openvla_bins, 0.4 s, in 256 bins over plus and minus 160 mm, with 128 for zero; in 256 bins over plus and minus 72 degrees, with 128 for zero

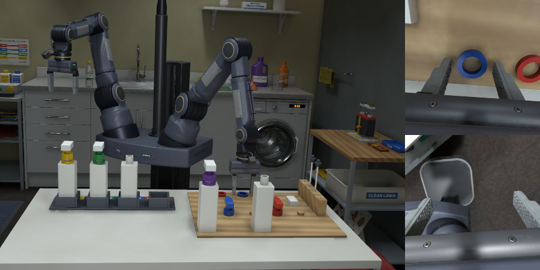R -564 -182 1958, -5 97 22, -91 -13 39, 110. L 154 213 1853, -5 97 22, -99 -2 -12, 57. Base. Camera 635, 5 -97 -22

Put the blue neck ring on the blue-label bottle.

128 128 128 128 128 128 255 128 133 129 128 128 128 131 128 128 128
